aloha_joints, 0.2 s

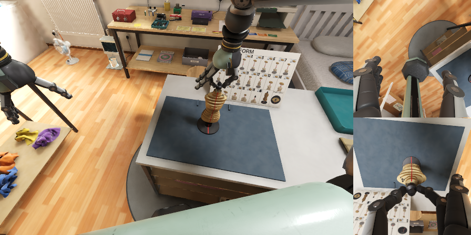R joints 129 37 -130 98 -72 29 68, 527 -266 289, 0 1 -100, 24 97 1, 19, tips 0 -20 144, 23 88 141, 0 16 147, -23 84 143. L joints 139 46 -134 101 -79 30 -112, 496 344 331, 1 1 -100, 40 -92 0, 126, tips 0 76 145, 23 -74 147, 0 -74 147, -23 -74 147. Torso joints 735. Base. Camera 99 -13 678, 60 -11 -79, -19 -98 0
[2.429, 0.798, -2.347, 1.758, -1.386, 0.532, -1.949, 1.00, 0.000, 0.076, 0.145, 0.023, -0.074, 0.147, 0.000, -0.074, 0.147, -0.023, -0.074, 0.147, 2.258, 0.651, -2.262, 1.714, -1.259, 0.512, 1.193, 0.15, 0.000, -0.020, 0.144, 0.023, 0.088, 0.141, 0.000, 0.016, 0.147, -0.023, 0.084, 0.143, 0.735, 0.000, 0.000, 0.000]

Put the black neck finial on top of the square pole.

[2.429, 0.798, -2.347, 1.757, -1.386, 0.532, -1.949, 1.00, 0.000, 0.076, 0.145, 0.023, -0.074, 0.147, 0.000, -0.074, 0.147, -0.023, -0.074, 0.147, 2.248, 0.655, -2.261, 1.715, -1.251, 0.504, 1.195, 0.03, 0.000, -0.015, 0.142, 0.023, 0.090, 0.140, 0.000, 0.007, 0.143, -0.023, 0.089, 0.139, 0.735, 0.000, 0.000, 0.000]
